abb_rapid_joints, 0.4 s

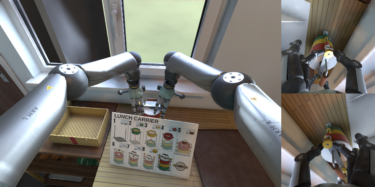R joints 91 1 -112 35 -72 19 -30, 714 -91 985, 7 7 -100, -92 38 -4, 21, tips 0 -21 144, 23 78 145, 0 18 146, -23 78 145. L joints 92 3 -110 43 -69 14 -37, 712 63 987, 12 -9 -99, 98 17 11, 23, tips 0 23 145, 23 -77 146, 0 -17 145, -23 -77 145. Torso joints 829. Base. Head 4 41. Camera 143 7 1563, 75 5 -66, 7 -100 0
T_ROB_R: MoveAbsJ [91.1,1.2,-111.6,34.9,-72.0,18.8,-30.1], vmax, fine, tool0;
T_ROB_R: g_MoveTo 21.0;
T_ROB_R: Set_thumb [0.0,-20.8,144.0];
T_ROB_R: Set_index [23.0,77.6,144.6];
T_ROB_R: Set_middle [0.0,17.8,146.2];
T_ROB_R: Set_ring [-23.0,78.1,145.1];
T_ROB_L: MoveAbsJ [91.9,2.9,-109.7,43.2,-68.5,14.2,-36.7], vmax, fine, tool0;
T_ROB_L: g_MoveTo 22.5;
T_ROB_L: Set_thumb [0.0,22.9,144.9];
T_ROB_L: Set_index [23.0,-77.2,145.6];
T_ROB_L: Set_middle [0.0,-17.4,145.5];
T_ROB_L: Set_ring [-23.0,-77.4,144.9];
Set_torso [828.9];
Set_base [0.0,0.0,0.0];
Set_head [4.0,40.9];

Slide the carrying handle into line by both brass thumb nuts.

T_ROB_R: MoveAbsJ [92.8,1.9,-115.4,38.7,-69.6,21.1,-43.1], vmax, fine, tool0;
T_ROB_R: g_MoveTo 30.1;
T_ROB_R: Set_thumb [0.0,-25.2,144.0];
T_ROB_R: Set_index [23.0,80.6,143.6];
T_ROB_R: Set_middle [0.0,22.2,146.2];
T_ROB_R: Set_ring [-23.0,81.1,144.1];
T_ROB_L: MoveAbsJ [90.2,3.3,-104.2,41.5,-71.5,10.3,-20.5], vmax, fine, tool0;
T_ROB_L: g_MoveTo 27.2;
T_ROB_L: Set_thumb [0.0,24.3,143.9];
T_ROB_L: Set_index [23.0,-79.2,144.6];
T_ROB_L: Set_middle [0.0,-20.4,145.2];
T_ROB_L: Set_ring [-23.0,-79.4,143.9];
